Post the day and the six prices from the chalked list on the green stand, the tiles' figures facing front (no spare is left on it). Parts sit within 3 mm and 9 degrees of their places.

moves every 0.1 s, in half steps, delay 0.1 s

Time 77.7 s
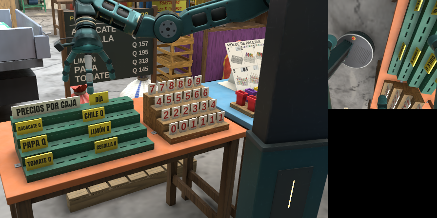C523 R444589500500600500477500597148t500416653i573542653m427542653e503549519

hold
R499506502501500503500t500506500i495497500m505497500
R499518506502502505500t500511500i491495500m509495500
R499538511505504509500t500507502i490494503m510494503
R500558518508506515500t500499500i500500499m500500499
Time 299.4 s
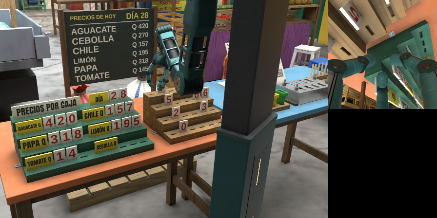C523 R495626603475596492455481413028t500478653i519511652m481511652e523601538

R552526558493500497500
R538554542495500496500
R521568521
R507568508
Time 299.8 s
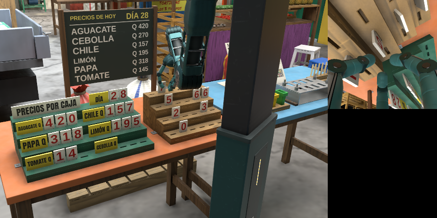C523 R505633614478596486454477414028t500478653i519511652m481511652e524599548

R502554501
R501534498
R500518500
hold
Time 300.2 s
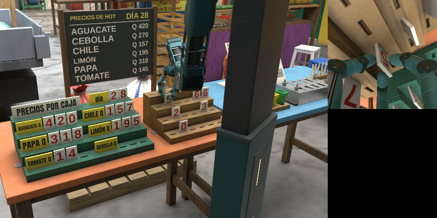C523 R506643615478597487454478414028t500478653i519511652m481511652e524600545

hold
hold
R498502499t500505500i496498500m504498500
R497506501499500502500
R500508500t500505500i496498500m504498500
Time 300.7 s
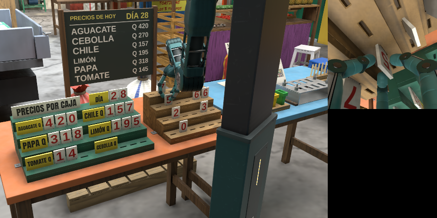C523 R506644615478597487454478414026t500479653i519511652m482511652e524600544

R500506500t500505500i496498500m504498500
Rt500505500i496498500m504498500
R500500500t500505500i496498500m504498500
Rt500505500i496497500m504498500
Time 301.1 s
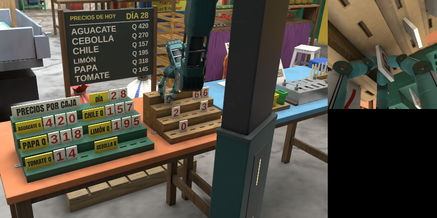C523 R506645615477596487454477414013t500486653i514508653m487508652e525600544

R500498500t500505500i498499500m504498500
R500490500t500500499i500500499m505497500
R498482499t500499499
R487472490500498500500m505497499
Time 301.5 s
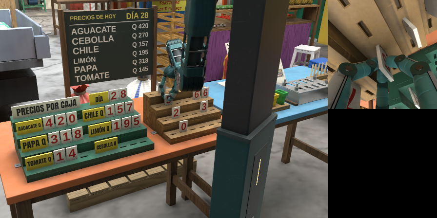C523 R506644615477596487454477414008t500490653i513508653m490506653e525600545

R472466476t500504499i494496498m505497497
R449472454501498498500t500511495i486492493m511493492
R432480433501498498500t500516492i479488488m518490487
R429488420500496500500t500515491i479488486m518489486
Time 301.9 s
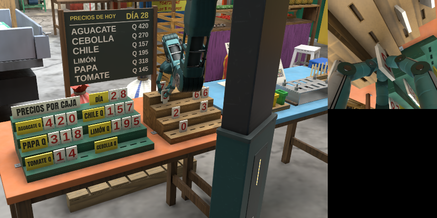C523 R500638610478597487455478413004t500492652i513507653m494504652e523600542

R432492415t500514492
R437492413501498503500
R441490410503498504500
R444490407
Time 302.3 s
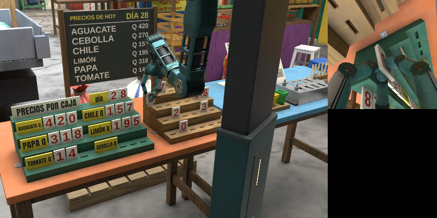C523 R485636592478597488457479412002t500493651i512507652m494503651e524602533

R444492407500498504500
R438494411497496505500
R431498417496496505500
R421504428493498506500
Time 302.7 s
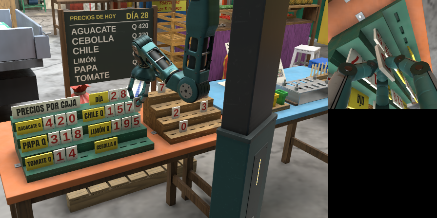C523 R472634572476596489459480411002t500493651i512507652m494503651e527602527

R415510436491500505500
R411516440490500502500
R410522442490500498500
R413530441491502496500
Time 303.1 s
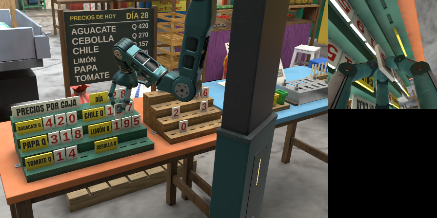C523 R454636557474595485460475412002t500493651i512507652m494503651e519601529

R419538438493502497500
R428544433495502496500
R436548430496504494500
R445554430499506493500
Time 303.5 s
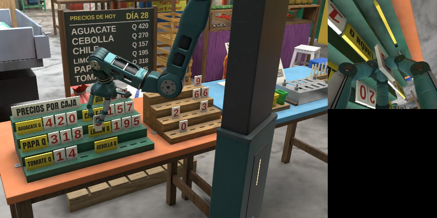C523 R436644544478595481457472414002t500493651i512507652m494503651e505599529

R456556435501506494500
R474550452502502496500
R490538475501500498500
R497524492
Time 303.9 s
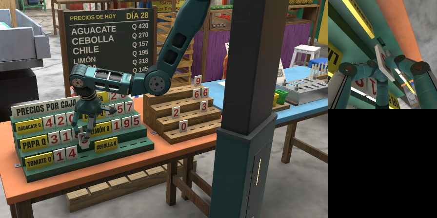C523 R427656530482597482453475415002t500493651i512507652m494503651e495595526

R500516500
hold
hold
hold
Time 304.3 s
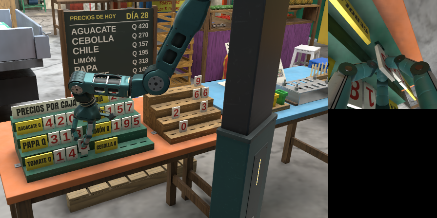C523 R427660529482597482453475415002t500493651i512507652m494503651e495595525

R500500500
hold
R498502499499502502500
R496506498
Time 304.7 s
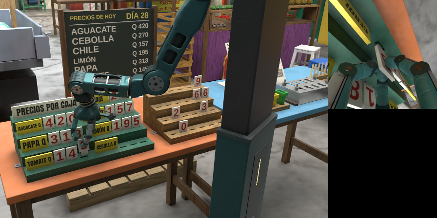C523 R427660529482597482453475415002t500493651i512507652m494503651e495595525

R497510496
R499512497
R500516500
R500518500
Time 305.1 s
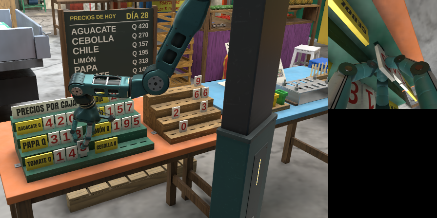C523 R426662529481596481453474416002t500493651i512507652m494503651e494595525

R500516500
R500514500499500502500
R500510500
hold
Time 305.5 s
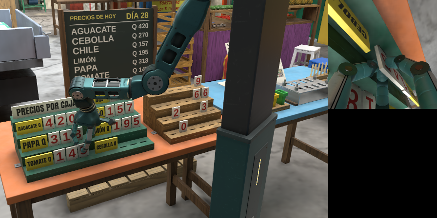C523 R426665529481596481453474416002t500493651i512507652m494503651e494595525

hold
R500500500t500511493i482490488m515491489
Rt500501497i492495494m504498495
Rt500489501i503502499m491505500
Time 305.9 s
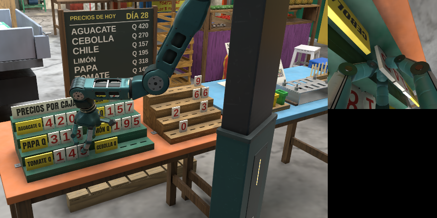C523 R426665529480596481453474416002t500493651i512507652m494503651e494595525

R500496500t500486502i507504501m487508502
R500486500t500486502i507504501m486508502
R502474501t500493501m492505502
R506462505t500498500i502501500m498501500
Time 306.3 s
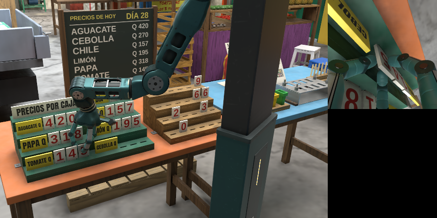C523 R426664529480596481453474416024t500479652i518510652m483510652e494595525

R516452514t500501500
R537454533
R562464551
R577472563502500501500
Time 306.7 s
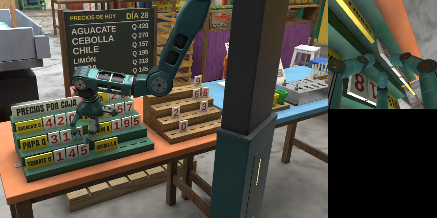C523 R430655532480596481453474416028t500478652i519511652m481511652e499597526

R581474567
R583474568
R583474568503500499500
R583474568
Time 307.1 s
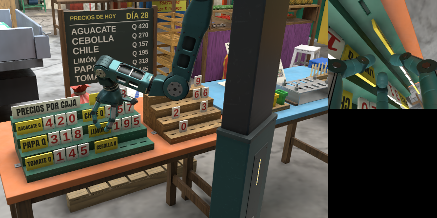C523 R447649546480596482453474416028t500478652i519511652m481511652e514601528

R581474567502498501500
R580474569504498502500
R580474569
R582474570504500500500
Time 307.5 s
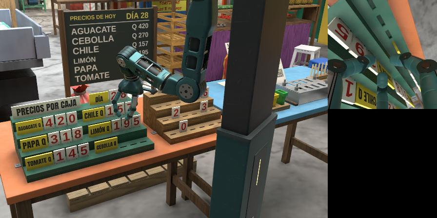C523 R465643561479596483454475415028t500478652i519511652m481511652e526602527

R583474568
R581474567
R580476569504500500500
R581478571
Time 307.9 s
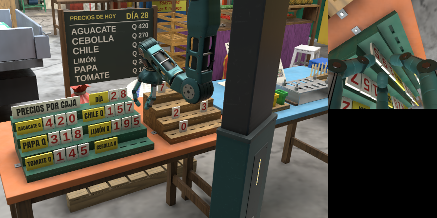C523 R483637575478596484454476415028t500478652i519511652m481511652e529602525

R584482570
R583494572503500499500
R580510571
R569536561
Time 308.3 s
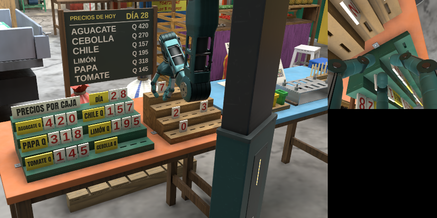C523 R502634590478596486454477414028t500478652i519511652m481511652e528602527

R555562548
R533574529
R514572513
R503558504
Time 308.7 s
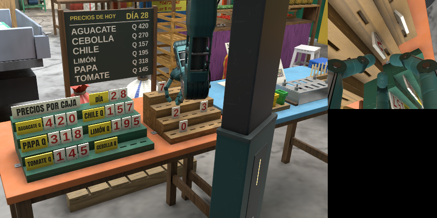C523 R514645600478596486454477414028t500478652i519511652m481511652e528602530

R499538502
R500518500502500501500
hold
hold
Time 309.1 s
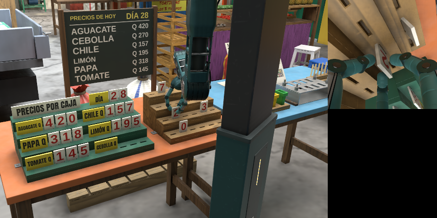C523 R514653601478597486454477414028t500478652i519511652m481511652e528602529

hold
R497504501t500505500i496498500m504498500
R496508503
R498508504t500505500i496498500m504498500
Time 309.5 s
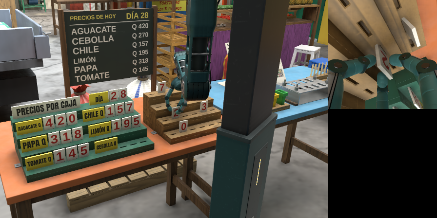C523 R514654601478597487454477414023t500481652i518510652m483510652e528602528

R499506502t500505500i496498500m504498500
Rt500505500i496498500m504498500
Rt500505500i496498500m504498500
Rt500505500i496498500m504498500
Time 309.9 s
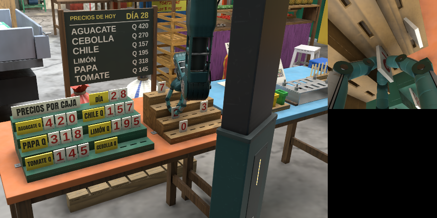C523 R514655601478597487454477414012t500487652i513508652m487507652e528602529

R501498498t500505500i499500500m504498500
R500488500t500499500m504497500
R500476500m505497499
R497462496m505497499
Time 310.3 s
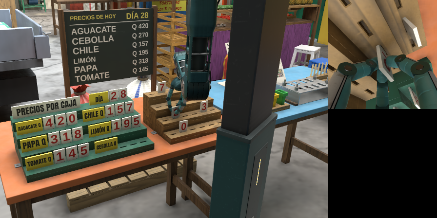C523 R514653601478597487454478414008t500489653i514508653m491505653e528602529

R491456491t500501499i498499499m501499499
R471464473t500508497i490494495m508496495
R449480449t500514494i483490490m515492490
R432494433499500497500t500516491i478487486m519489486
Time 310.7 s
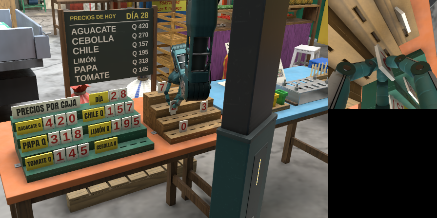C523 R510646597478597487454478414004t500491652i513507653m493504652e528602528

R425502425497500496500i479488486
R421506423496500498500t500513492
R420506425496500500500
R420506425496502500500
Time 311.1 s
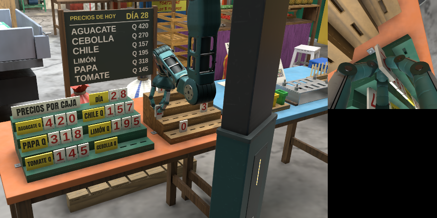C523 R493646581480597486454478414002t500493651i512507652m494503651e531602521

R420506425496502500500
R419508422495500497500
R418508421
R419516424496500500500
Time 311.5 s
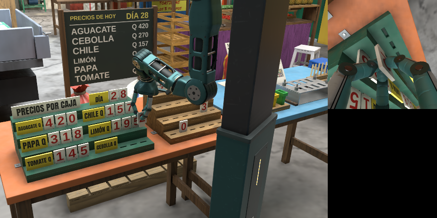C523 R476647565482597484453477415002t500493651i512507652m494503651e532602523

R425526429
R444540445
R463548465
R483542485497500501500
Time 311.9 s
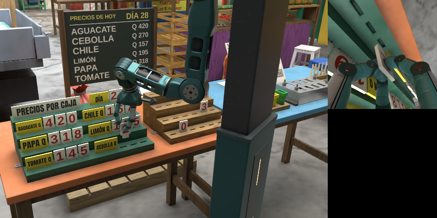C523 R462654551482597483453476415002t500493651i512507652m494503651e527602526

R495530496
R500516500
hold
hold
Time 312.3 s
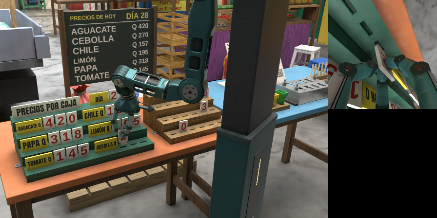C523 R461660550482597482453475415002t500493651i512507652m494503651e526602526

hold
R498508499
R498516499498498499500
R498520499
R499520502
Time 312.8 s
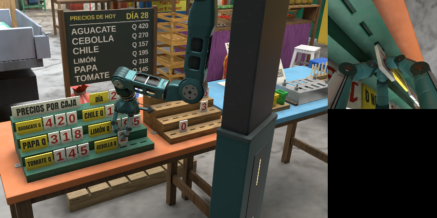C523 R461661550482597482453475415002t500493651i512507652m494503651e526602526

R500518500
R500514500
R500508500
hold
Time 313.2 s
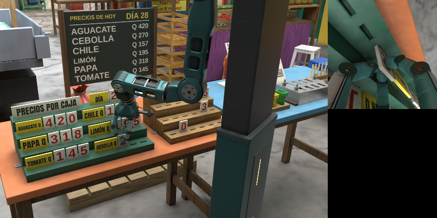C523 R461665550482597481453475415002t500493651i512507652m494503651e526602526

hold
Rt500510493i482490488m515491489
R500500500t500500497i492495494m504498495
R500498500t500489501i503502499m491505500
R500494500t500486502i507504500m487508502
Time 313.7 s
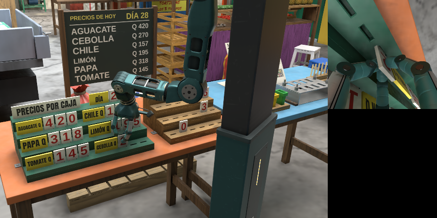C523 R461665550482597481453475415004t500491650i512507652m494504650e526602526

R500486500t500486503i507504501m486508503
R502474501t500493501m492505502
R503452504t500499501i502501501m498501501
R504432511t500501500
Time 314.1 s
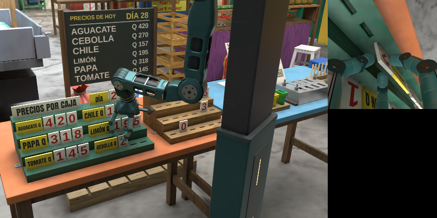C523 R461661550482597481453475415029t500477653i519511652m480511653e526602526

R513426533
R525430556
R534438573500500500500
R537442586502500501500
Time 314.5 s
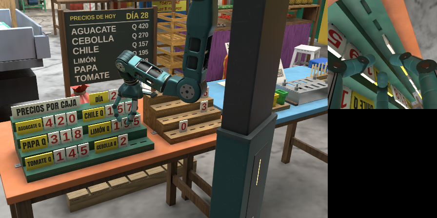C523 R465646559482597481453475415028t500478653i520511653m481511653e525602527

R540444589
R542446590502500501500
R540446589504500502500
R540446589
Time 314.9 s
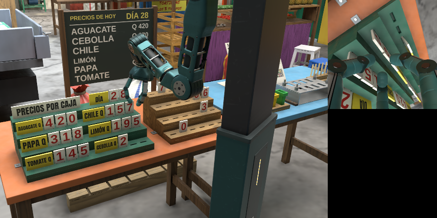C523 R474634578480596482454475415028t500478653i520511653m481511653e521602532

R540446589504500500500
R542446590504500500500
R542444590504500502500
R542446590504500502500
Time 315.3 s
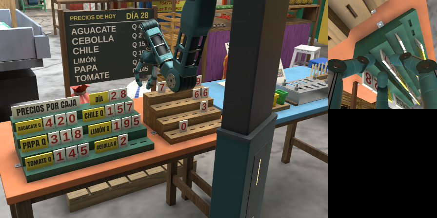C523 R483622597479597484454476414028t500478653i520511653m481511653e517599543

R540448589
R540452589504500502500
R540474585
R535504576
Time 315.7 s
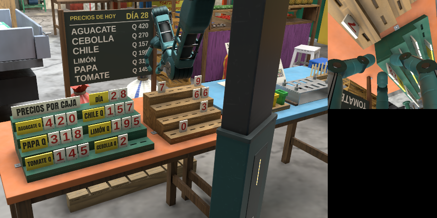C523 R492611616478596486455477414028t500478653i520511653m481511653e515594560

R527544559
R518576542
R509586522
R503580508
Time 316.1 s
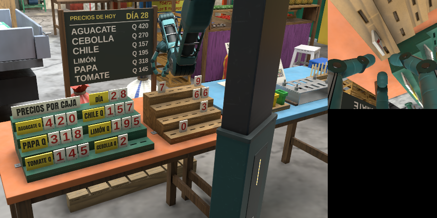C523 R497622628478596485455476414028t500478653i520511653m481511653e518592565

R500560500
R499540497
R498518499
hold
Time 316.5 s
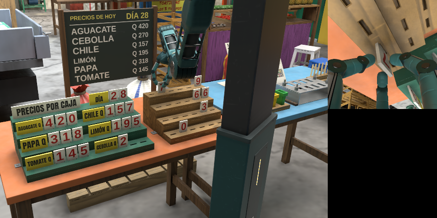C523 R497633629478596486455477414028t500478653i520511653m481511653e519594561

hold
R500504500t500503500i497498500m503498500
R500508500503502499500t500505500i495497500m505497500
R500508500t500505500i495497500m505497500
R500506500500500500500t500505500i495497500m505497500
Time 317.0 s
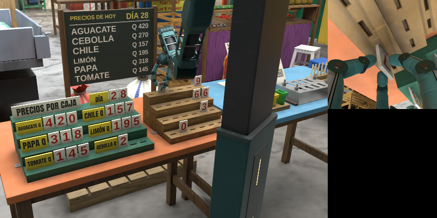C523 R497634629478597487454478414022t500481653i517510653m483510653e519594560

Rt500505500i495497500m506497500
Rt500505500i495497499m506497499
Rt500505500i494497499m506497499
R500498500t500506500i499499499m501499499
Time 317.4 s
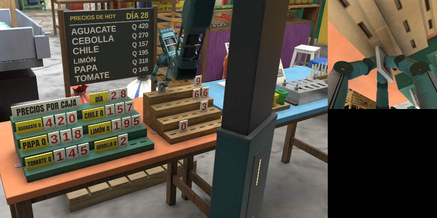C523 R497635629478597487454478414010t500487653i512507653m489506653e519594560

R500488500t500506499
R498476499
R497462496t500505497i488493494m510495495
R495458487t500510494i480489489m517490490
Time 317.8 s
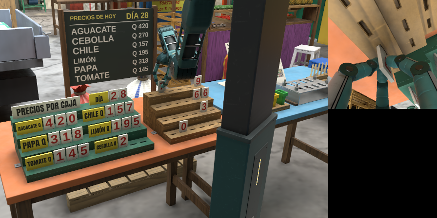C523 R497633629478597487454478414007t500492653i513508653m490506653e519594561

R487468461t500515491i475486484m521488486
R477484432m518490488
R468500412498500499500
R463510401496500498500t500513492i477487485m518491488
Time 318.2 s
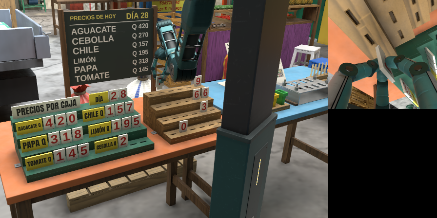C523 R495626621478597487454478414002t500493652i512507653m494504651e518595557

R463514396496500498500m518491488
R463514396496500498500m518491489
R464516399495500497500m518492489
R464518399m518492488
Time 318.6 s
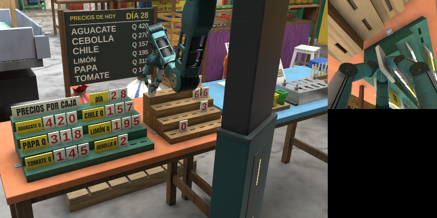C523 R486628599479597486453478414002t500493652i512507653m494504651e519600542

R464520399496500498500m518492488
R464526399495500497500m518492488
R465536402m518492488
R466548407t501513492m518493488
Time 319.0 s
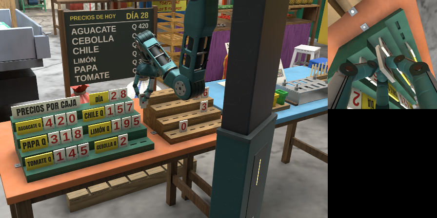C523 R478633577482597484453477415002t500493652i512507653m494504651e524602530

R471564420t501513492m518493488
R476578433497500501500t501513492m518493488
R484582455m518493489
R490578475t501513492i476487484m518493489
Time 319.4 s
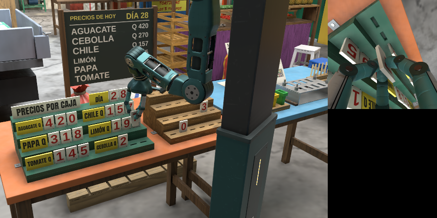C523 R472646559482597483453477415002t500493651i512507653m494504651e531602524

R494560490t501513492m518494489
R499538497t501513492m518494489
R500516500t501513492m518494489
Rt501513492m518494489
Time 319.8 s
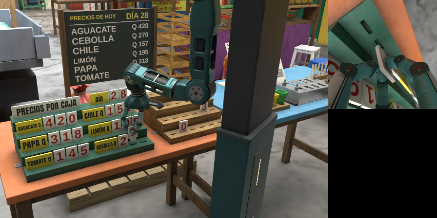C523 R470659556482597482453476415002t500493651i512507653m494504651e533602524

R500500500t501513492m518494489
Rt500514492i477487485m518490487
R500502500
R500508500498496499500
R502516501498494499500
